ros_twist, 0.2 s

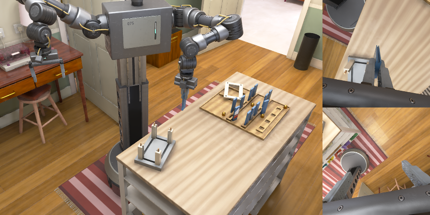R 344 -506 445, 0 0 -100, 0 -100 0, 110. L 433 140 255, 0 0 -100, 73 68 0, 8. Base. Camera 1561 -447 1141, -74 30 -61, 35 94 3

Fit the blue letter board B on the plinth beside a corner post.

right_twist: {linear: {x: 0.000, y: -0.002, z: 0.000}, angular: {x: 0.00, y: 0.00, z: 0.00}}
right_gripper: {position: 0.110}
left_twist: {linear: {x: 0.045, y: -0.234, z: 0.011}, angular: {x: -0.03, y: 0.01, z: 0.15}}
left_gripper: {position: 0.000}
cmd_vel: {linear: {x: 0.000, y: 0.000}, angular: {z: 0.00}}
